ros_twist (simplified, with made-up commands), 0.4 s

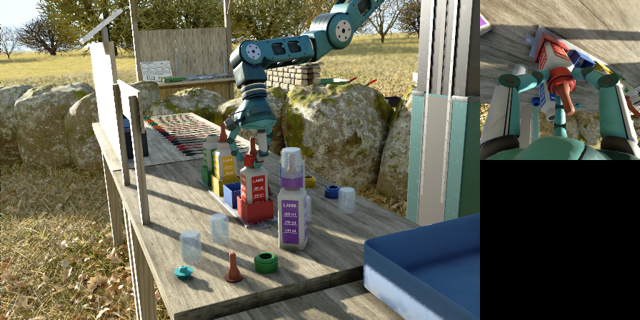R 599 90 963, -2 -26 -97, -3 -96 26, 41, tips 0 -28 151, 26 15 151, -26 15 152. Base. Camera 1011 1094 1250, -34 -90 -26, -93 36 -5

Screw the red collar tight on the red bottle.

twist: {linear: {x: 0.001, y: -0.001, z: 0.000}, angular: {x: 0.00, y: -0.01, z: -2.21}}
gripper: {position: 0.027}
thumb: {thumb_x: 0.000, thumb_y: 0.000, thumb_z: 0.000}
index: {index_x: 0.000, index_y: 0.002, index_z: 0.003}
middle: {middle_x: 0.000, middle_y: 0.000, middle_z: 0.000}
cmd_vel: {linear: {x: 0.000, y: 0.000}, angular: {z: 0.000}}
